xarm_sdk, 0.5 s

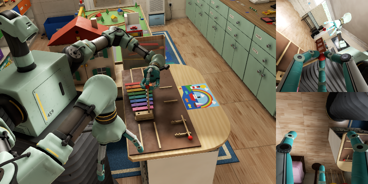R 427 -148 298, 0 0 -100, 0 100 0, 142, tips 0 -82 147, 71 41 147, -71 41 147. L 367 335 214, 11 -99 0, 0 0 100, 15, tips 0 15 145, 14 -8 146, -14 -8 146. Base. Camera 701 -541 863, -33 74 -59, 93 35 -7
right.set_servo_cartesian([427.3, -147.8, 298.4, -179.9, -0.1, -180.0])
right.set_gripper_position(850)
right.move_thumb(0.0, -81.8, 146.7)
right.move_index(70.7, 40.8, 146.7)
right.move_middle(-70.7, 40.8, 146.7)
left.set_servo_cartesian([367.0, 334.9, 214.3, 90.2, 0.0, 6.5])
left.set_gripper_position(93)
left.move_thumb(0.0, 15.2, 145.4)
left.move_index(14.1, -8.0, 145.7)
left.move_middle(-13.6, -8.2, 145.6)
base.move(0.0, 0.0, 0.0)

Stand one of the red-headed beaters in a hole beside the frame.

right.set_servo_cartesian([427.1, -147.9, 298.6, -180.0, -0.1, -180.0])
left.set_servo_cartesian([367.2, 334.6, 204.5, 90.2, 0.0, 6.5])
left.set_gripper_position(3)
left.move_thumb(0.0, 1.1, 138.7)
left.move_index(-5.1, 2.5, 134.4)
left.move_middle(5.3, 1.2, 134.6)
